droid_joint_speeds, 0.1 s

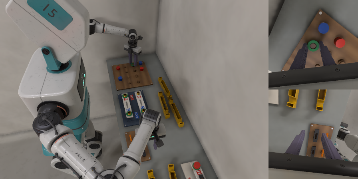R joints 88 50 -95 111 -93 85 -36, 428 -217 108, 0 0 -100, -99 -12 0, 53. L joints 67 76 -83 78 -92 74 -130, 424 548 23, 0 0 -100, 75 -66 0, 37. Torso joints 388. Base. Camera 325 -643 991, 6 68 -73, 99 -10 -2

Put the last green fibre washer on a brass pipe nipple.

[0.00, 0.00, 0.00, 0.00, 0.00, 0.00, 0.00, 0.59, 0.22, 0.14, 0.15, 0.37, -0.05, 0.38, 0.22, 0.79, 0.000, 0.000, 0.000, 0.00]
